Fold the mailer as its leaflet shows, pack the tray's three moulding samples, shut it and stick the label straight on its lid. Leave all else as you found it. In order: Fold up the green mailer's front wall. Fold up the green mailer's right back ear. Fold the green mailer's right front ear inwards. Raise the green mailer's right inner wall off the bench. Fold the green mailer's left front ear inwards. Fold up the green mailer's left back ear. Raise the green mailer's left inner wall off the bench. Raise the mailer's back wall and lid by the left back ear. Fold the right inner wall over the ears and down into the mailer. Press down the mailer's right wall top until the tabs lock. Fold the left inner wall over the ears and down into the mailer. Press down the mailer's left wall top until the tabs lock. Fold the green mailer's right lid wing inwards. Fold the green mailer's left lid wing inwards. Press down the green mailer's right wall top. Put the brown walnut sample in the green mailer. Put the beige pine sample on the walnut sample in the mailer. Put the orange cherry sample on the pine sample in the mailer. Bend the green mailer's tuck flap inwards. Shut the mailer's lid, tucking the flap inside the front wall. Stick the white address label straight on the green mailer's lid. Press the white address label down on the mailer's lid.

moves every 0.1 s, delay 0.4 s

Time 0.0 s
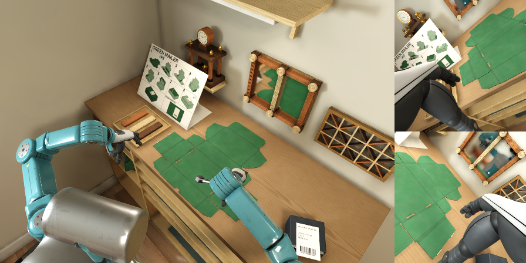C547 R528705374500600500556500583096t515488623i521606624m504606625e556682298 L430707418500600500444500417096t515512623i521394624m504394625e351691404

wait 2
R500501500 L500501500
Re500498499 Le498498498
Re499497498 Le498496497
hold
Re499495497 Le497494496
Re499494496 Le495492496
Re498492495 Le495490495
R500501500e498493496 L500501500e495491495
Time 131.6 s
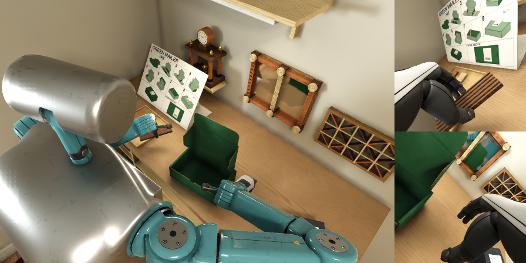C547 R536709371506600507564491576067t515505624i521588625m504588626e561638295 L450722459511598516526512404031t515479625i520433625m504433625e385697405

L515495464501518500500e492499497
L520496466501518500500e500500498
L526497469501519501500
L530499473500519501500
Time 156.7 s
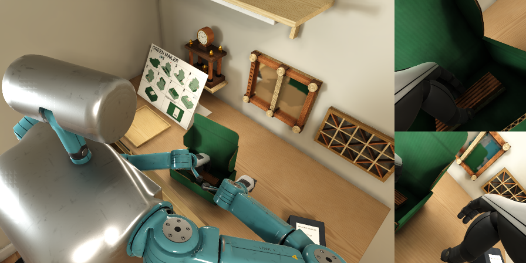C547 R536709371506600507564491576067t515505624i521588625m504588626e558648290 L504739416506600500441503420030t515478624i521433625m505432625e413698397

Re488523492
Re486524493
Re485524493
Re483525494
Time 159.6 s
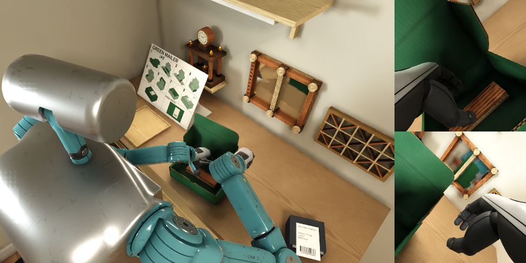C547 R535689389512598516562480576028t515525625i521569625m504569625e547673299 L504727415509600501432506427045t515483625i521424625m504423626e412696401

R480482542506499496500 L475498505502519496500
R473493542505499496500 L475499505502519497500
R468502542505498495500 L475499506503519497500
R466508540506498495500e476502531 L475499505503519496500
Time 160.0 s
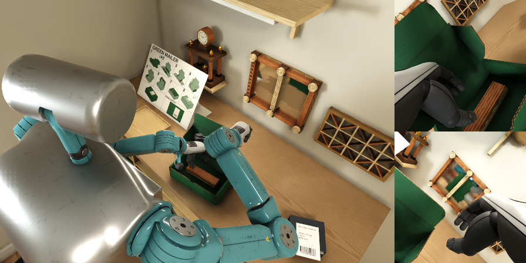C547 R533673405518595524558470576028t515525624i521569625m504569625e546669318 L499720416514599502415513449045t515483625i521424625m504423626e403694410

R475507528505499497500e483501521 L474501505502520496500
R489503511 L475503505502520497500
L481510504502515498500
L489518502501509498500
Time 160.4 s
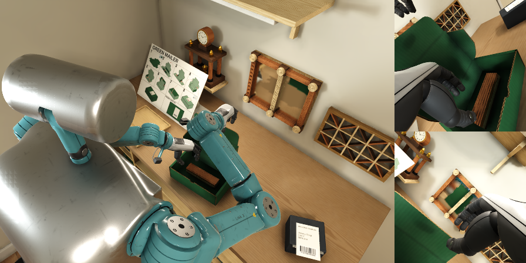C547 R522671423524592531555461574028t515525624i521569625m504569625e538668335 L488719418519598502405519476045t515483625i521424625m504423626e386689419

L494517500
L498508500500501500500
hold
hold
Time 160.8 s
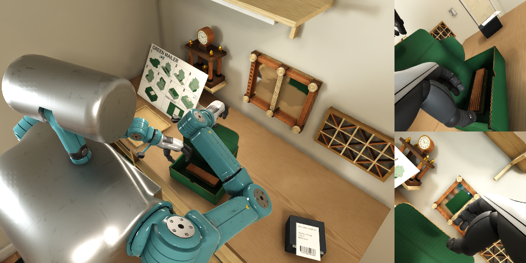C547 R517672428525591534554458573028t515525624i521569625m504569625e534668340 L479722420524597500403524500045t515483625i521424625m504423626e373680426

R500504501t500504500i500497500m500496500
R500508501t500505500i500495500m500495500
R500509501t500505500m500495500
R501509501t500505500i500495500m500495500
R500509501t500504500i500495500m500495500
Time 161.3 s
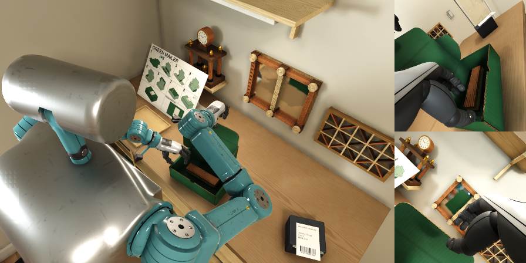C547 R517672428525591534554458573028t515525624i521569625m504569625e534668340 L478725420524597500403524502044t515483624i521424625m504423626e371679426

R500509500t500504500i500495500m500495500 Lt499501500
R500509500t500504500i500495500m500495500
R500509501t500504500i500495500m500495500
R500508501t500505500i500495500m500495500
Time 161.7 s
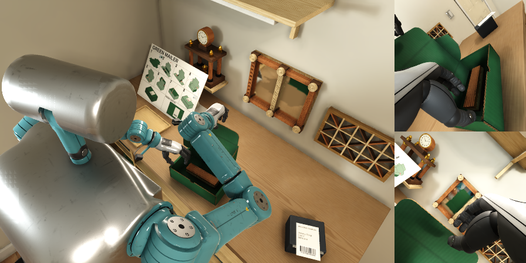C547 R517675428525591534554458573017t515531624i521563625m504563625e533670339 L478725420524597500403524502044t515483624i521424625m504423626e372679426

R500508501t500505500i500495500m500494500
R500505500t499505500i500495500
Rt500504498i500497498m500498498
R500502500t501511496i499492496m500496497
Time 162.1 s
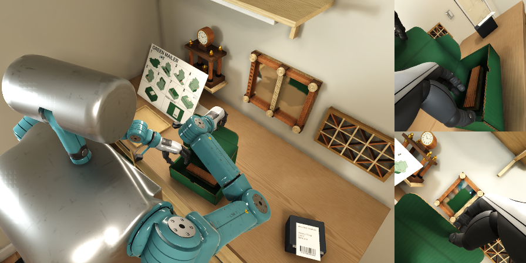C547 R517679428525591534554458573006t516535624i521557626m504557626e533671338 L478725420524597500403524502044t515483624i521424625m504423626e372679426

Rt502518492i499488494m500494496
Rt502518493
R499501498503500497500i499488495m501493496
R495502493510500493500
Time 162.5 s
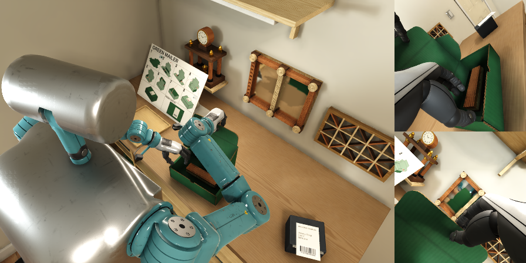C547 R517681428525591534554458573001t515538625i522554626m504554626e533672337 L478725420524597500403524502044t515483624i521424625m504423626e372679426

R491505488515500490500
R490507486516500488500e500514481
R489510486516500488500e500513481
R490513486516500488500
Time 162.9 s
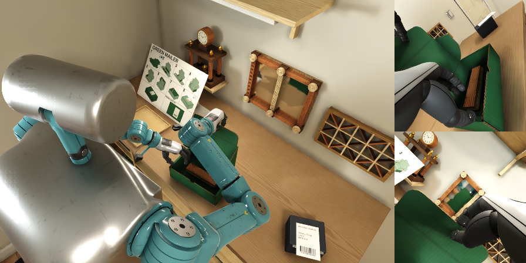C547 R517681428526590535553456572000t516540624i522553625m504554625e533673337 L478725420524597499403524502044t515483624i521424625m504423626e372679426

R490517486515500488500
R491522488515500488500i497486494m500491496
R492526490515500488500
R494529492514500489500t502512495i498484493m500489495e492511489 Lt500502500
